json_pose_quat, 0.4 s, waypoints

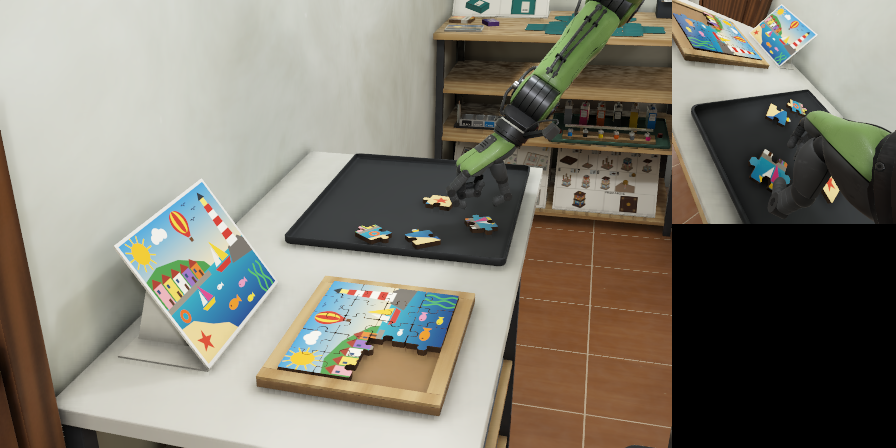R 263 -370 40, -1 1 -100, 95 -32 -1, 31, tips 16 15 108, 16 78 108, 7 43 74, -10 40 66. Base. Camera 1141 717 623, -43 -81 -40, -88 48 -3
{"arm": {"position": [0.263, -0.370, 0.040], "rotation": [0.005, -0.812, -0.584, 0.002], "gripper": 0.031, "thumb": [0.016, 0.015, 0.108], "index": [0.016, 0.078, 0.108], "middle": [0.007, 0.043, 0.074], "ring": [-0.010, 0.040, 0.066]}, "base": [0.000, 0.000, 0.000]}

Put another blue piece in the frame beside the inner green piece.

{"arm": {"position": [0.261, -0.371, 0.035], "rotation": [0.005, -0.813, -0.582, 0.002], "thumb": [0.015, 0.014, 0.109], "index": [0.016, 0.079, 0.109]}, "base": [0.000, 0.000, 0.001]}
